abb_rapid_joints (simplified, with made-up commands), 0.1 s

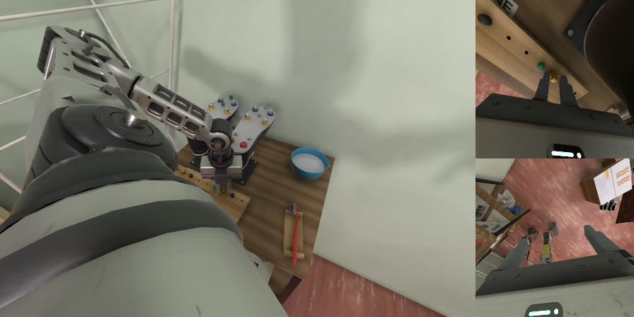R joints -27 136 23 117 -57 63 -140, 379 -270 263, 0 0 -100, 0 -100 0, 110. L joints 49 97 -88 124 -110 56 -88, 244 408 40, 0 0 -100, 85 -52 0, 20. Torso joints 473. Base. Head 58 44. Camera 84 70 530, 38 61 -70, 85 -53 0
T_ROB_R: MoveAbsJ [-27.4,135.7,23.0,117.4,-57.3,63.1,-140.3], v10, fine, tool0;
T_ROB_R: g_MoveTo 110.0;
T_ROB_L: MoveAbsJ [48.8,96.9,-87.9,123.7,-110.1,55.6,-88.2], v10, fine, tool0;
T_ROB_L: g_MoveTo 19.9;
Set_torso [472.7];
Set_base [0.0,0.0,0.0];
Set_head [57.8,44.0];

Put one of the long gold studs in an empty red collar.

T_ROB_L: MoveAbsJ [48.2,96.4,-88.4,123.1,-110.7,54.9,-87.9], v50, fine, tool0;
Set_base [-0.2,0.1,0.0];
